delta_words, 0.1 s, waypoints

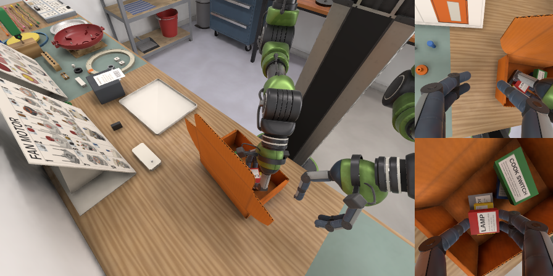R 143 534 254, -14 99 -1, -3 0 100, 44, tips 0 -30 144, 12 31 146, -12 31 146. L 235 435 131, -41 90 -16, -60 -13 79, 46, tips 0 32 145, 12 -31 147, -12 -32 147. Base. Camera 1391, 1 80 59, 100 -1 0

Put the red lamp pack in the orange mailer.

R right 0 cw 1 close 14t500504499i500497499m500497499 L left 1 tipaway 0 close 5t500496499i500504499m500504499 B500500500
